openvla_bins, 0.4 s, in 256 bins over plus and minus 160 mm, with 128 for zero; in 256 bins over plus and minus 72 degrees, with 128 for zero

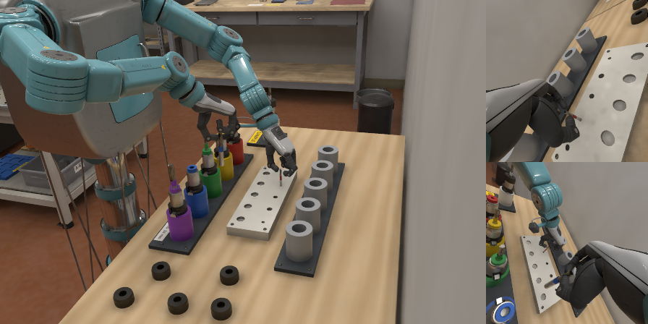R -52 -49 1107, 7 88 47, 96 -19 22, 1, tips 18 34 106, 19 57 108, 7 45 63. L 109 35 1277, 6 88 47, -70 -30 65, 9, tips 18 -30 106, 18 -64 108, 6 -43 74. Base. Camera 702, -6 -88 -47

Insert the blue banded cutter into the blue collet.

128 128 128 128 128 128 0 128 128 128 128 128 128 128 128 128 128 130 129 128 128 128 23 128 128 128 128 128 128 128 128 128 128 128 128
